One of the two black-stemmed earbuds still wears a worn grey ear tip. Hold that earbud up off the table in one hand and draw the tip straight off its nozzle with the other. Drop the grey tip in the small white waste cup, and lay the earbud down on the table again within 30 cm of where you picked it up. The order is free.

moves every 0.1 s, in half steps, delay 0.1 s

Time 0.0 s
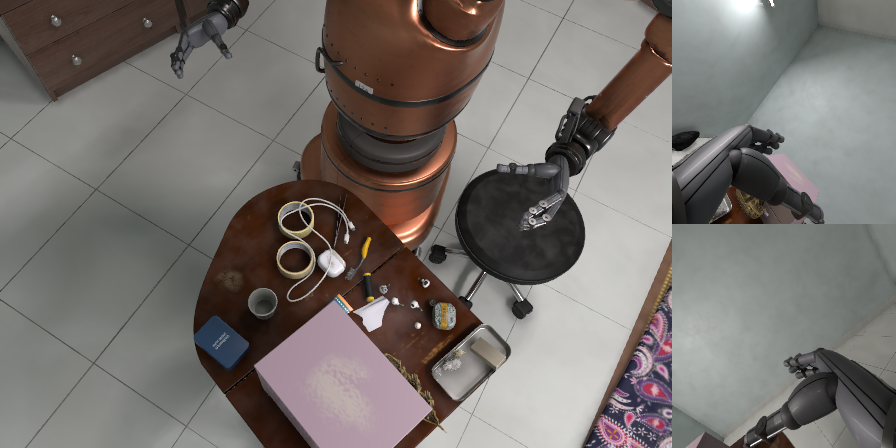C563 R442702440521502402403514480081t513490603i518589604m503590605r489590602e438632518 L574688361403499478478508597081t513510603i518411604m503411605r489410602e620619404

hold
Lm500501500
Li498500500m500516499r500509501
Li496500500m500537488r500536496
Li496500500m501547468r502554473
Li497500500m502535463r502543457
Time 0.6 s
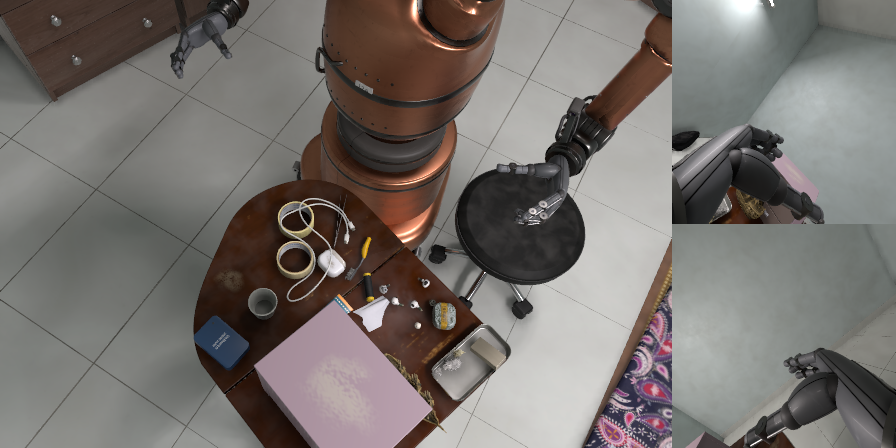C563 R442702440521502402403514480081t513490603i518589604m503590605r489590602e438632518 L574688361403499478478508597073t513510603i515411604m503439599r489435601e620619404

Lm501515473r502520462
hold
Lm500501495
Lm500500496r500499496
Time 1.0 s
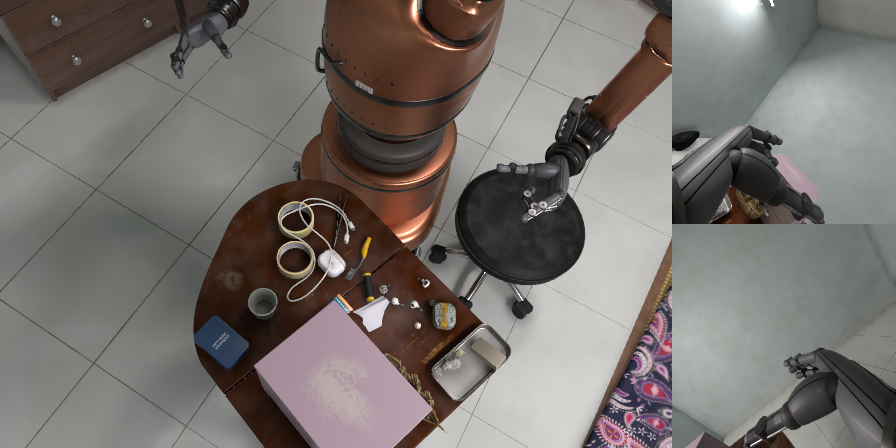C563 R442702440521502402403514480081t513490603i518589604m503590605r489590602e438632518 L574688361403499478478508597061t513511603i513411604m505463566r491467559e620619404

Rm500499500
Ri498500500m500484499r500491501
Ri496500500m500463488r500464495
Ri496500500m501453468r502447473
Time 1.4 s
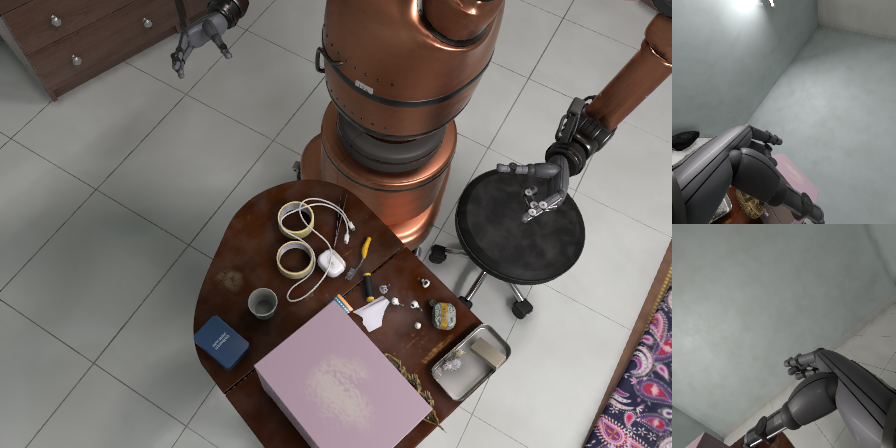C563 R442702440521502402403514480081t513490603i517589604m503579605r489584603e438632518 L574688361403499478478508597061t513511603i513411604m505463562r491466556e620619404

Ri497500500m502465463r502457456
Rr502481464
Rr501496481
Rm500499494
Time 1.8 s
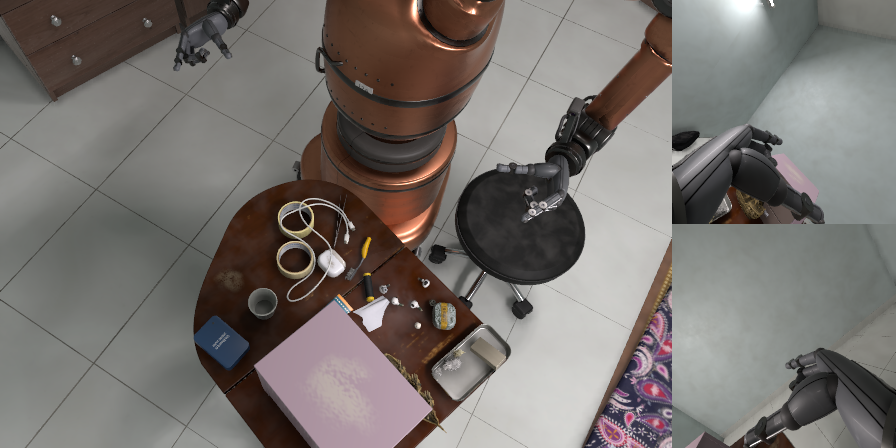C563 R442702440521502402403514480061t513490603i513589604m505537568r491534562e438632518 L574688361403499478478508597061t513511603i513411604m505463562r491466556e620619404

Rm500500496r500500495
R500504500 L500504500
R500516500e500518500 L500516500e500518500
R500532500e500534500 L500532500e500534500
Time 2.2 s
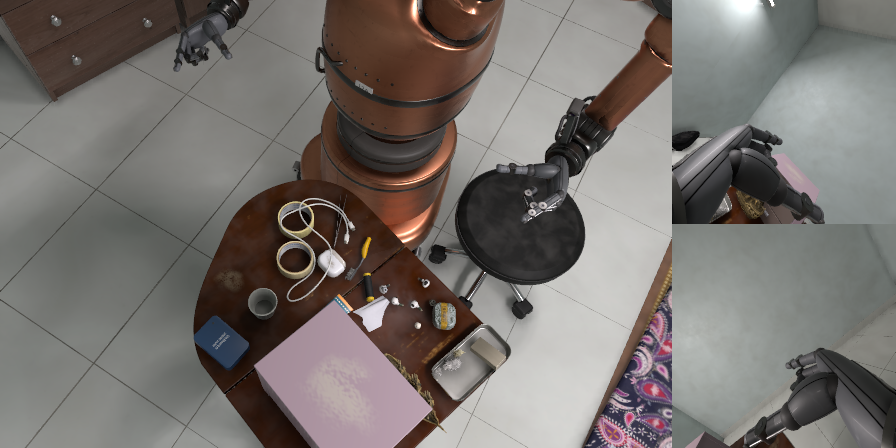C563 R442703440521502402403514480061t513489603i513589604m505536563r492533556e438633518 L574688361403499478478508597061t513511603i513411604m505463562r491466556e621619404

R500546500e499546498 L500546500e502546499
R500550500e499552498 L500550500e503550498
R501548502e499548498 L500546500e502548499
R500542500e500542500 L501542502e500542500
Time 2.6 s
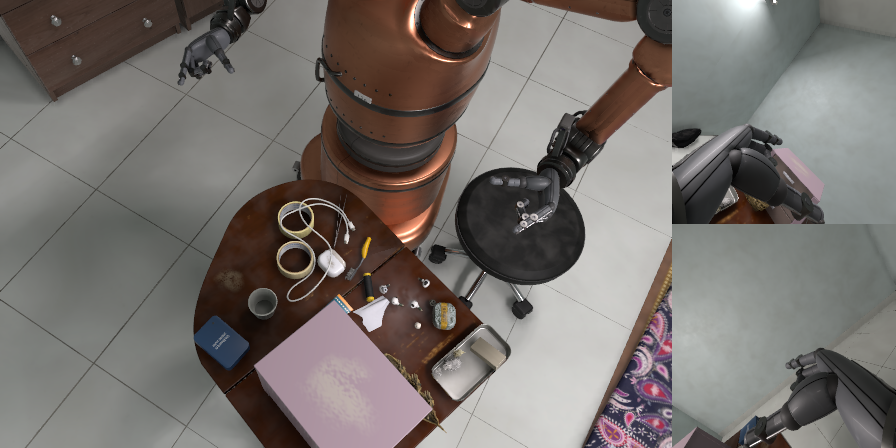C563 R442713440521502402403514480061t513489603i513589604m505536563r491533555e438642517 L574699361403499478478508597061t513511603i513411604m505463562r491466556e621629403

R500540500e500540500 L501540502e500540500
R500538500e501540502 L500538500e500540500
R500536500e501536502 L500536500e498536501
R500526500e504526502 L500526500e494526505
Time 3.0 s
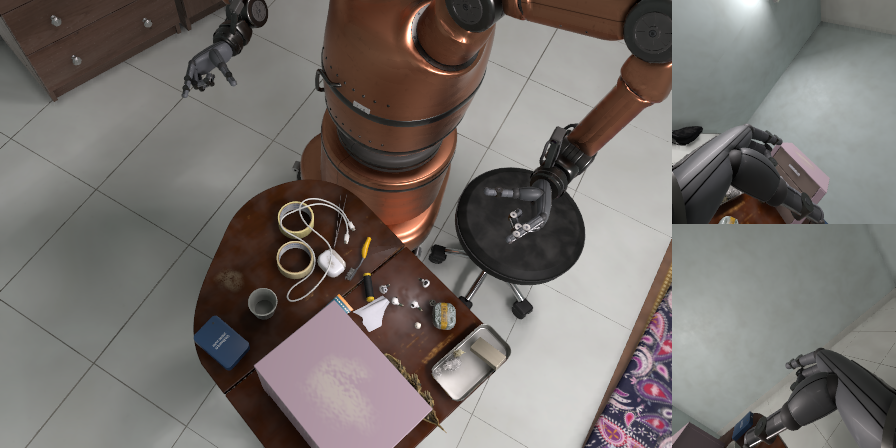C563 R442722440521502402403514480061t513489603i513589604m505536563r491533555e438651517 L574708361403499478478508597061t513511603i513411604m505463562r491466556e621638403

hold
hold
L500500500
hold
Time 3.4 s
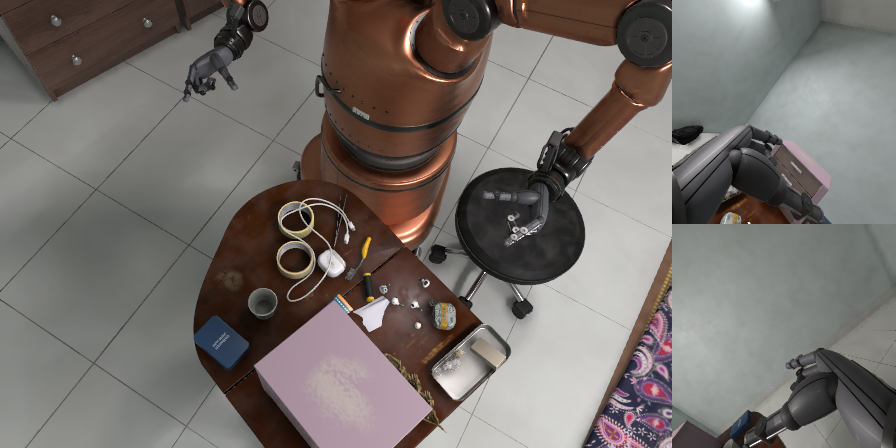C563 R442724440521502402403514480061t513489603i513589604m505536563r491533555e438654518 L574710361403499478478508597061t513511603i513411604m505463562r491466556e620641404

hold
R506502495t500505501i500495501 L494508499504506499500t500495501i500505501
R516502488500500503500t500510499i500489497 L489518496510514500500t500490499i500511497
R524500478499498506500t500512495i500486491 L484526492517520499500t500488495i500514491
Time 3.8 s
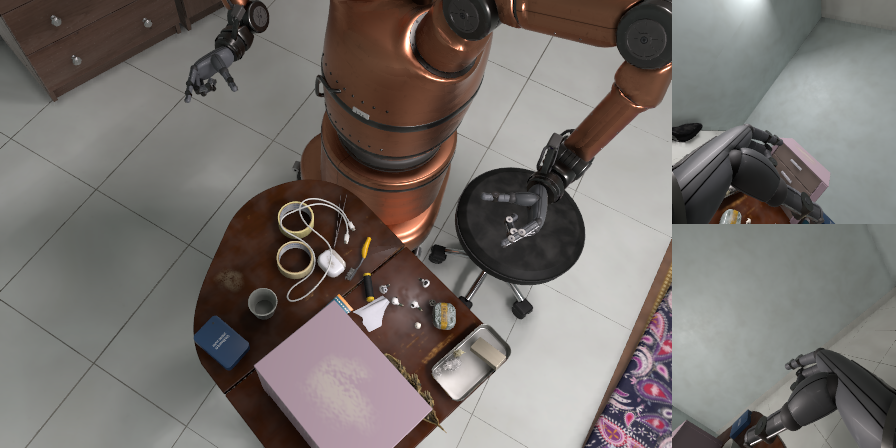C563 R443725439521502402403514480056t513492604i513585605m505536563r491533555e438655517 L573711361402499481481505598056t513508604i513415605m505463562r491466556e620642404

R529498472499498506500t500513489i500487487 L483530491522526498500t500487489i500513487
R529500472501498507500t500511488i500490490 L483528491523528497500t500489488i500510490
R529502472501498507500t501511491i501490495 L483526491523528497500t501489491i501510495
R529500472501498507500t501511496i501492499 L483526491523528494500t501489496i501510499
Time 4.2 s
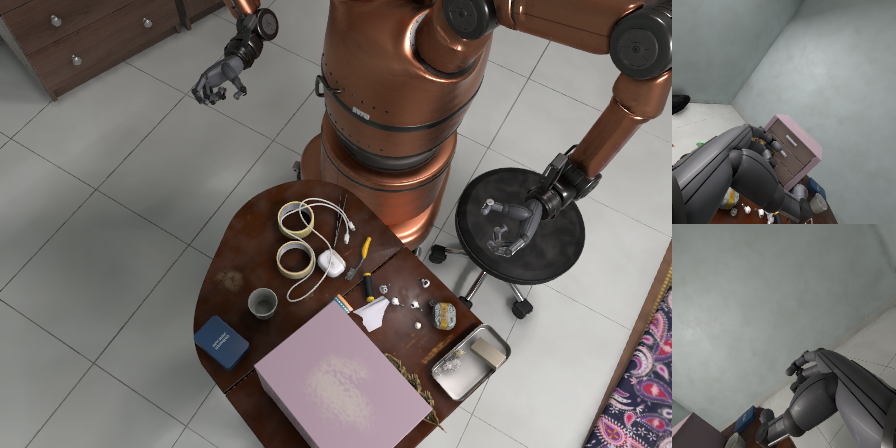C563 R449725434522503403403509478031t513509593i513568592m505536563r491533555e438658512 L569717359400502500500490599031t513491593i513432592m505463562r491466556e618643400

R530500471501498507500t500506498i501495498m500500499r500500499 L483524491524528491500t501490499i501505500
R529498472499498508500i500498500r500501500 L484522490522528490500t500496500i500505500
R529500472499498508500t500501500i500499500 L485520491523528487500i500503500
R529500472500498510500t500501500r500500501 L484518492523528487500
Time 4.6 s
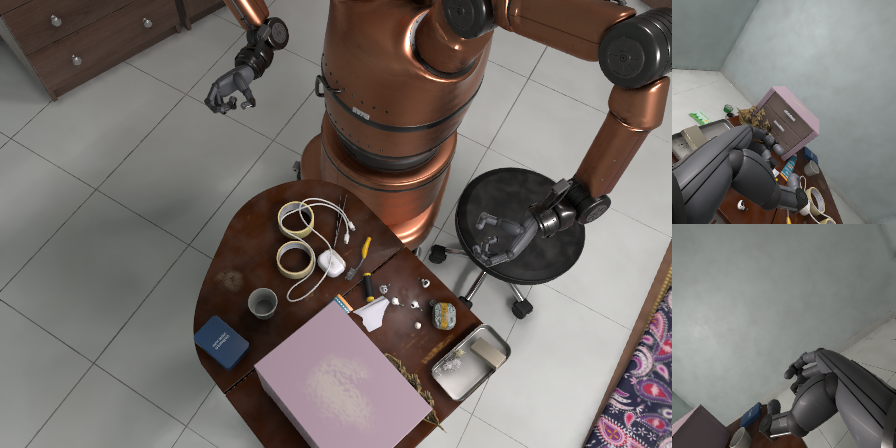C563 R455725427523504403403503477020t513516590i514561591m505536562r491534555e438661506 L566723358403506523520472594017t514482591i514441592m505463562r491466556e613644397

R529500472500498510500i500496499 L485518491522526485500t500499500
R529500472500498510500t501511497i502488496m500500498r500500498 L485518491521526481500t500499499i500503499
R530500473500496510500t500501500i500501500m500500501r500500499 L485518491519526479500t500493497i501508497m501500498r500500498
R529500472500496510500m500500501r500500501 L484516492518524478500t500497499i500502499m501500500r500500499
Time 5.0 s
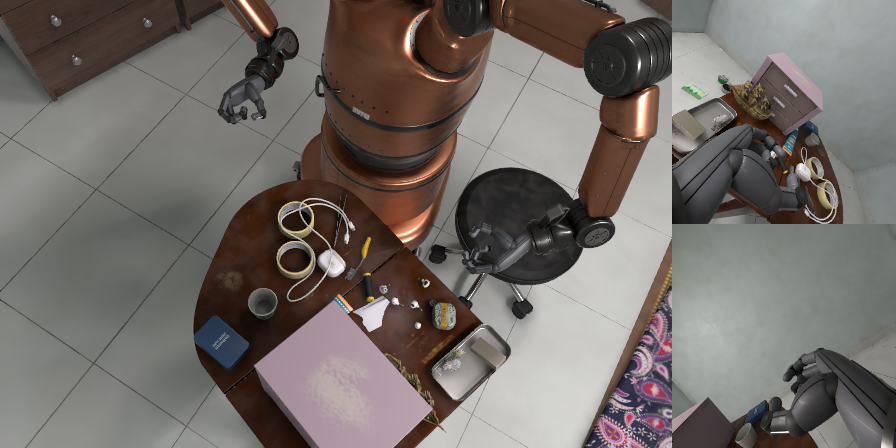C563 R462725421524506403403496475011t514522589i515554589m505536561r491534555e440664499 L562727357411512543534454582015t514481591i514443591m505463562r491466556e607645393

R530498471499498511500r500500501 L484516492517524476500t500499501i499497501m500500501
R529498472499498511500 L485514491514524473500r500500501
R529500472500498510500e516506462 L484514492512522473500
R529500472499498511500 L484514492509522473500t500501500i500499500
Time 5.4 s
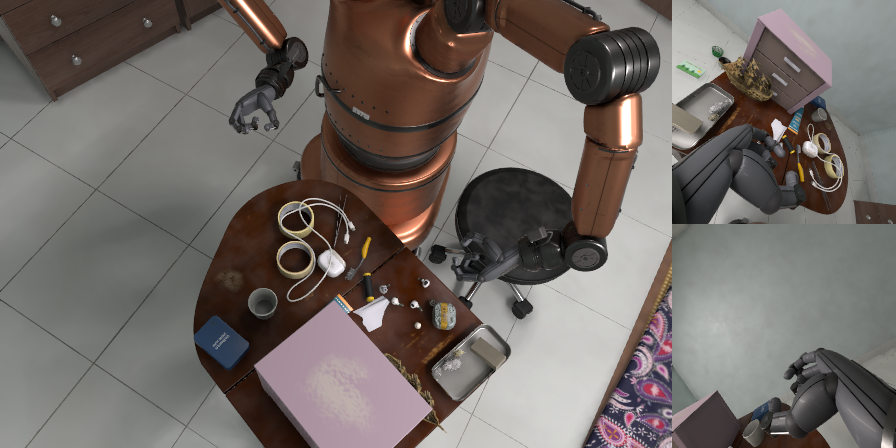C563 R468725415526508404404488474017t513519590i514561591m505536562r491534555e442666492 L559731356423521560537438569013t514478591i514442592m505463562r491466555e599645389

R530500473500496513500 L484514492506522469500
R529500472502496512500 L484514492502520468500
R529500472500496510500 L484512492499520467500
R529498472499498511500 L484512492497518467500
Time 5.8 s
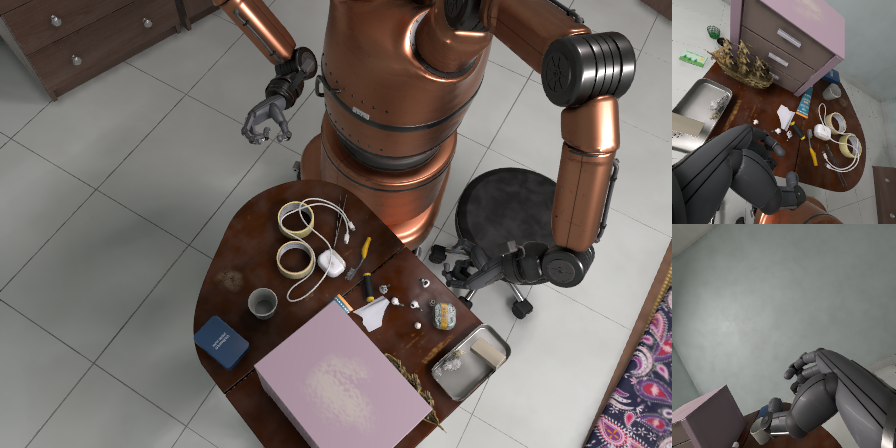C563 R474725408527511404406480471018t513519590i514561591m505536562r491534555e446668484 L556735355440534572532427561014t514479591i514442592m505463562r491466555e590644386

R530498473500498513500 L482512494494516467500
R530500473500498513500 L483512495488516469500
R529500472499498511500 L483512495483516470500
R529498472500496510500 L483512495480514472500
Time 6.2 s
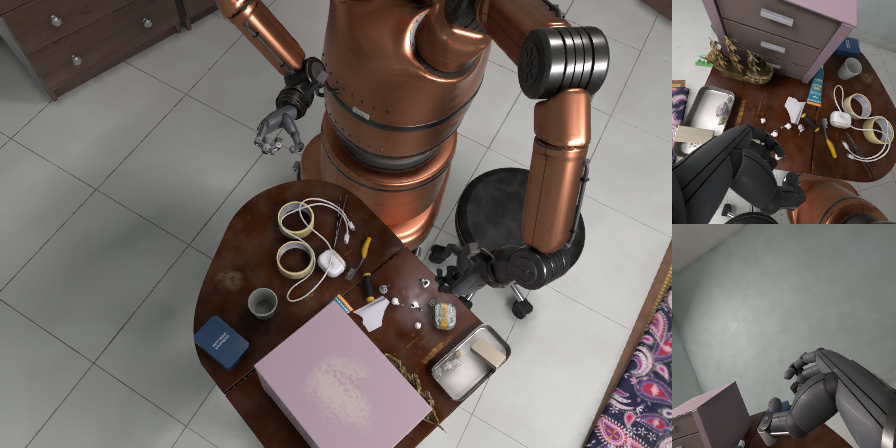C563 R481725402528513405409471470018t513519590i514561591m505536562r491534555e449670477 L553738353460551576522425562014t514479591i514442592m505463562r491466555e579641386

R529498472502496512500 L481512495477512475500
R530500473500498513500 L480512498473512476500
R532500472499498511500 L483514498469510481500
R529498472500496510500 L483514498466510486500
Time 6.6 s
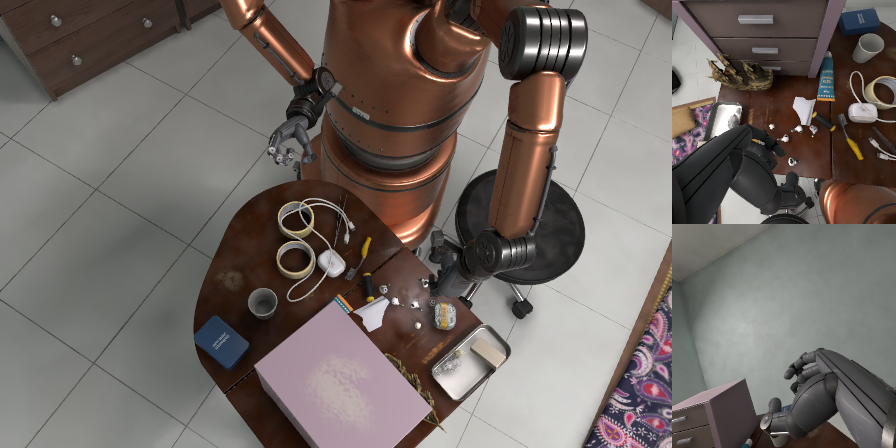C563 R487726396528515405413463468018t513519590i514561591m505536562r491534555e454671471 L549742352478571567514434574014t514479591i514442592m505463562r491466555e571636388

R529498472500496510500 L483514498464510490500
R530498473500498510500 L482514499463508496500
R529500472500498510500 L484518500464508500500
R530500471500498510500 L484520500465510505500
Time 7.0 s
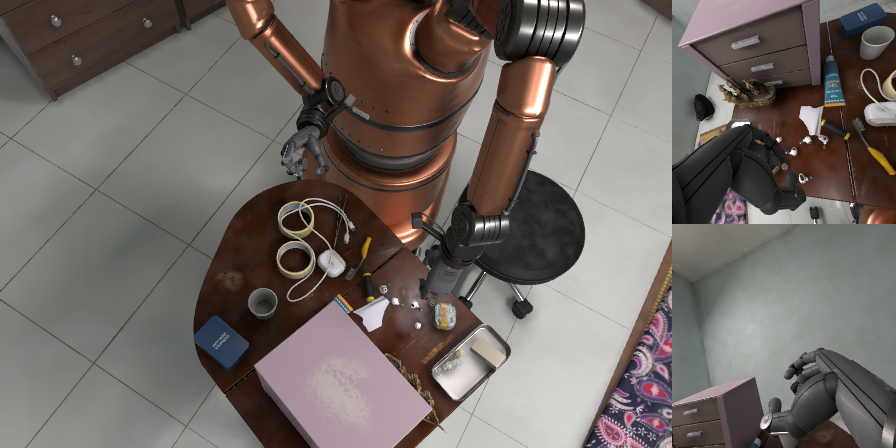C563 R494725390529518406417457466018t513519590i514561591m505536562r491534555e459672466 L546746352486587547516455588014t514479591i514442592m505463562r491466555e569631391

R532500472500498510500 L486522501465510510500
R529498472500498510500 L487524500466510515500
R530498473499498508500 L486524498468510518500
R530500473499498508500 L483524498471510521500
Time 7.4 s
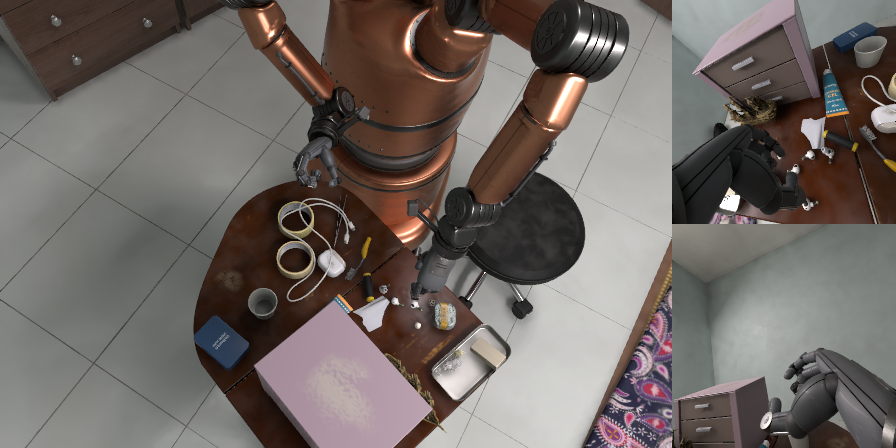C563 R500726384529520407421451464018t513519590i514561591m505536562r491534555e464673461 L543751351482595525525480595014t514479591i514442592m505463562r491466555e583635390

R529500472499498508500 L483526498472510525500
R530498471501498507500 L484532500474512528500
R529498472501498507500 L484538500480514529500
R528498475499498506500 L484544500486510521500
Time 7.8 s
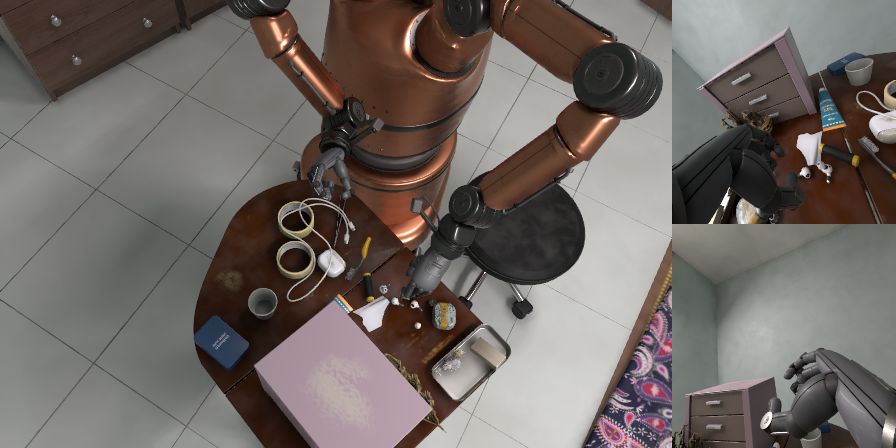C563 R507726377530522407424446463018t513519590i514561591m505536562r491534555e470674457 L539758350466594508535504594014t514479591i514442592m505463562r491466555e605653388

R525500477501498504500 L483550501491506515500
R519500482501500504500 L484546502
R514498486500500503500 L491538505
R509498493 L494522505
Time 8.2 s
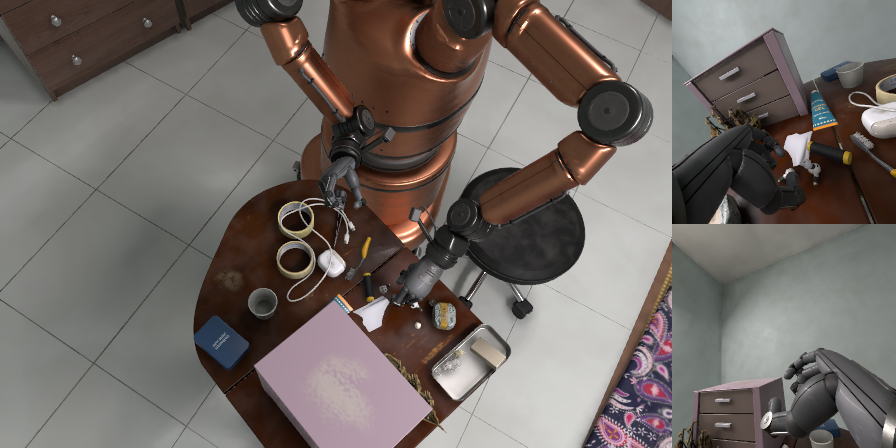C563 R511726373529523407427443463018t513519590i514561591m505536562r491534555e474675454 L536767350458591505537513592014t514479591i514442592m505463562r491466555e614672389

L497508502
hold
hold
L491502502498504501500
L484506502495506504500
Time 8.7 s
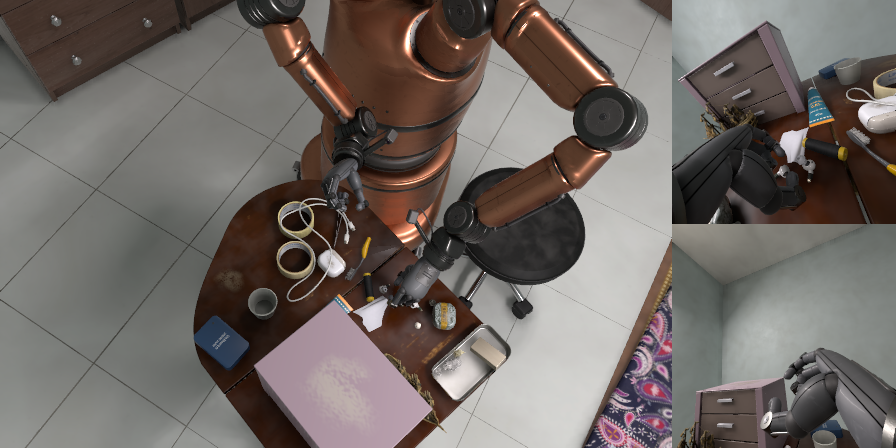C563 R512726372530523407427443463018t513519590i514561591m505536562r491534555e475675453 L535769350458591505537512592014t514479591i514442592m505463562r491466555e614675388

R500500500 L483508504495506504500
L485510504497506502500
L487510503
L491510502
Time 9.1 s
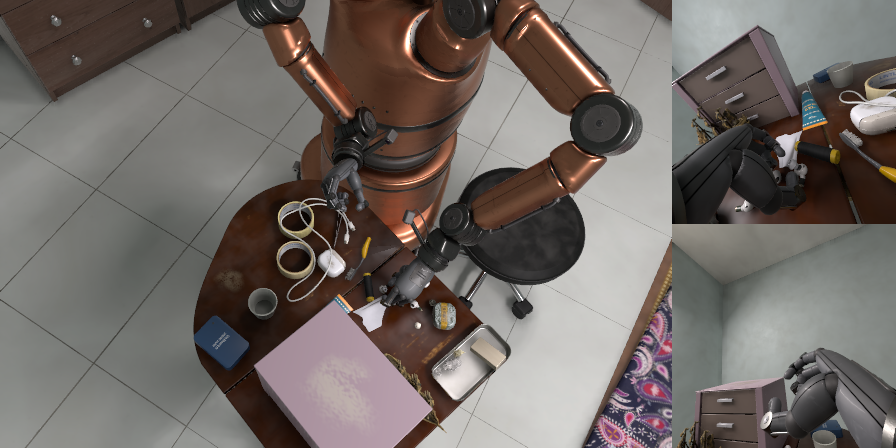C563 R512726372530523407427443463018t513519590i514561591m505536562r491534555e475675453 L532771351456590504541516590014t514479591i514442592m505463562r491466555e614680388

hold
hold
hold
hold
